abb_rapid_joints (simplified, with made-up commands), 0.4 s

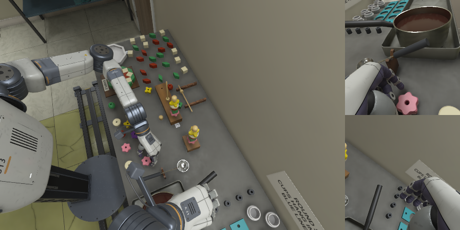R joints 100 52 -81 107 -104 78 -135, 575 -199 278, 0 0 -100, 98 20 0, 70, tips 15 5 124, 21 89 126, 4 90 126, -12 90 121, -28 92 108. L joints 62 38 -82 110 71 -45 30, 445 -17 28, -31 -29 -91, -69 72 0, 33, tips 15 -13 125, 15 -79 125, 6 -43 74, -10 -40 66, -22 -39 59. Torso joints 665. Camera 536 -194 773, 7 44 -89, 98 -18 -1
T_ROB_R: MoveAbsJ [100.3,52.4,-80.9,107.1,-104.4,77.7,-135.5], v10, fine, tool0;
T_ROB_R: g_MoveTo 69.9;
T_ROB_R: Set_thumb [15.1,4.5,124.3];
T_ROB_R: Set_index [21.4,89.2,125.6];
T_ROB_R: Set_middle [4.5,89.5,125.5];
T_ROB_R: Set_ring [-12.2,89.8,121.4];
T_ROB_R: Set_little [-27.9,91.9,108.3];
T_ROB_L: MoveAbsJ [61.8,38.1,-81.8,109.8,71.2,-45.1,30.4], v10, fine, tool0;
T_ROB_L: g_MoveTo 33.3;
T_ROB_L: Set_thumb [14.7,-13.0,124.5];
T_ROB_L: Set_index [15.1,-79.1,125.2];
T_ROB_L: Set_middle [6.1,-43.5,73.8];
T_ROB_L: Set_ring [-9.6,-40.2,65.8];
T_ROB_L: Set_little [-21.7,-39.1,59.1];
Set_torso [665.1];

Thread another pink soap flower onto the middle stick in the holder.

T_ROB_R: g_MoveTo 70.0;
T_ROB_R: Set_thumb [15.2,4.6,125.0];
T_ROB_R: Set_index [21.4,89.4,125.6];
T_ROB_R: Set_middle [4.5,89.7,125.5];
T_ROB_R: Set_ring [-12.1,90.0,121.4];
T_ROB_R: Set_little [-27.8,91.9,108.3];
T_ROB_L: MoveAbsJ [60.5,37.9,-82.3,108.7,70.4,-43.9,29.4], v40, fine, tool0;
T_ROB_L: g_MoveTo 24.1;
T_ROB_L: Set_thumb [14.7,-18.8,124.5];
T_ROB_L: Set_index [15.2,-71.2,125.2];
T_ROB_L: Set_middle [6.2,-44.1,73.5];
T_ROB_L: Set_ring [-9.7,-40.1,65.6];
T_ROB_L: Set_little [-21.2,-39.1,58.5];
